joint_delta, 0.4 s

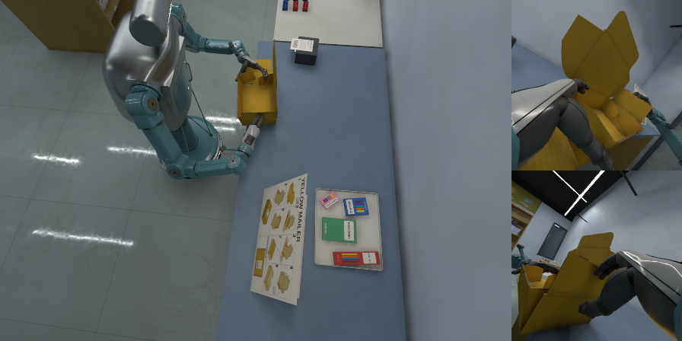R joints 32 29 -2 96 113 -68 -47, 532 -166 893, 8 83 -55, 45 46 77, 62, tips 15 8 124, 20 85 125, 4 86 125. L joints 7 26 -4 115 103 -45 6, 459 111 850, -7 -99 -11, -98 9 -17, 96, tips -1 20 118, 21 -130 107, 4 -131 108. Torso joints 179. Base. Camera 646 -769 1920, -7 35 -93, 99 13 -3

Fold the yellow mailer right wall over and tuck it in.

R501500499499499500500501t500500500i500500500m500500500 L501501496492499501515500t501477506i500500500m492501499 B500500500
